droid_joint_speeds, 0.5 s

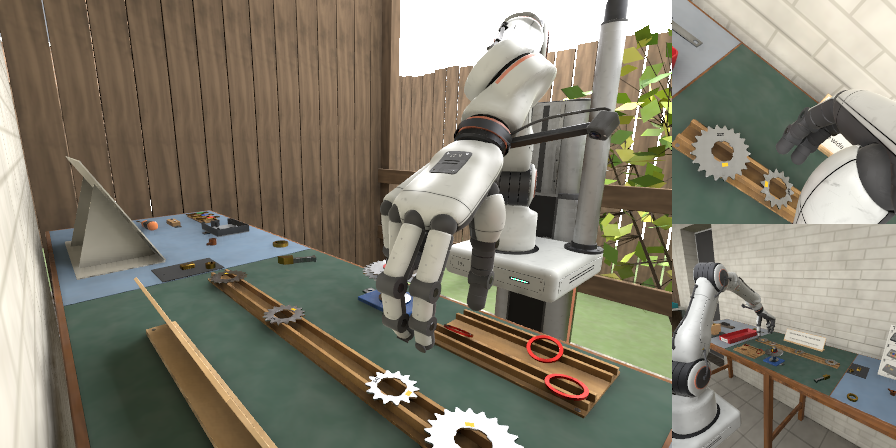R joints -25 25 87 -36 42 29, 719 271 110, 0 -1 -100, 100 2 0, 99, tips 21 6 177, 34 126 178, 9 126 178, -14 57 94, -30 55 84. Torso joints 459. Base. Camera 1059 499 302, -60 -77 -22, -78 62 -2

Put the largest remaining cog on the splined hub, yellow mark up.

[-0.12, 0.49, -0.49, -0.10, 0.04, 0.14, 0.28, 0.000, 0.000, 0.000, 0.000, 0.000, 0.000, 0.000, 0.000, 0.000, 0.000, 0.000, 0.000, 0.000, 0.000, 0.000, 0.000, 0.000, 0.000, 0.000]
